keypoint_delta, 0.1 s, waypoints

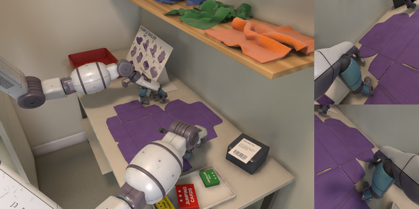R 153 775 765, 8 99 11, 61 -14 78, 30, tips 24 24 134, 24 93 137, 9 55 93. L -22 775 1112, 13 99 1, -99 14 -3, 30, tips 24 -24 134, 24 -93 137, 8 -55 93. Base. Camera 779, -1 58 82, 100 1 0

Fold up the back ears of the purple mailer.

R494500510499501499505499506t500499501i500500499m500500500 L506500489497501501506499501t501500501i500501500m501500500 B500500500
